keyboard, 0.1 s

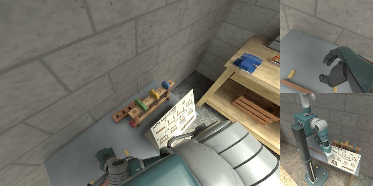R -188 668 21, -22 95 -21, -58 5 81, 32, tips 15 23 124, 23 70 125, 6 70 126, -10 40 66, -21 39 60. Base. Head -27 56. Camera 866, 0 83 56, 100 0 0

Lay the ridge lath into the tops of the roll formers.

> d2 f18 s16
